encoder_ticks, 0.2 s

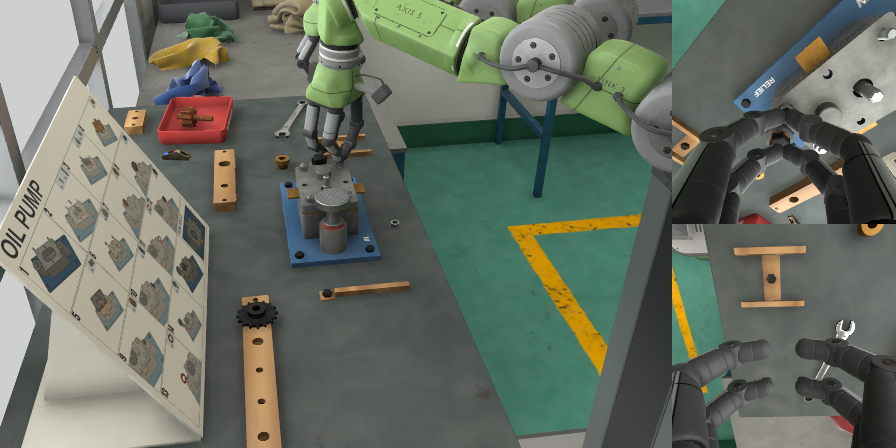R joints 33 -11 87 39 116 153 83, 445 -433 110, 0 0 -100, 100 1 0, 18, tips 18 -17 131, 18 17 130, -18 17 130, -18 -17 130. L joints -44 14 78 10 39 -118 -48, 473 -175 95, 8 -7 -99, 67 75 0, 0, tips 18 7 145, 18 -7 146, -18 -6 146, -18 6 146. Torso joints 815. Base. Camera 584 834 606, -10 -84 -54, -99 12 -2
2421,1917,3034,2497,3369,3783,2989,18,18,-17,131,18,17,130,-18,17,130,-18,-17,130,1552,2205,2937,2160,2497,706,1498,0,18,7,145,18,-7,146,-18,-6,146,-18,6,146,815,0,0,2048

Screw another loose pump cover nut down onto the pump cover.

2420,1919,3033,2496,3369,3783,2989,18,18,-17,131,18,16,130,-18,17,131,-18,-16,131,1559,2207,2904,2205,2550,671,1181,0,18,0,142,18,6,140,-18,6,140,-18,-6,140,815,0,0,2048
